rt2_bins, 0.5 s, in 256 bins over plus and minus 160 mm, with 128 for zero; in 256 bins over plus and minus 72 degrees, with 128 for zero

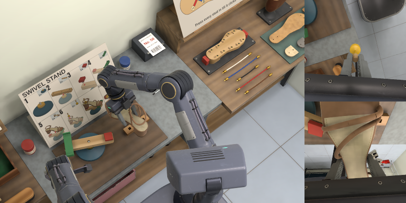R 485 -151 969, -50 -6 -86, 12 -99 0, 52. L 369 216 1022, 0 0 -100, -91 41 0, 13. Base. Camera -161 325 2590, 35 -32 -88, -62 -78 4

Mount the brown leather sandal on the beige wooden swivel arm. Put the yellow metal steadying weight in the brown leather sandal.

0 138 185 128 128 128 173 156 128 128 128 128 128 128 254 128 128 128
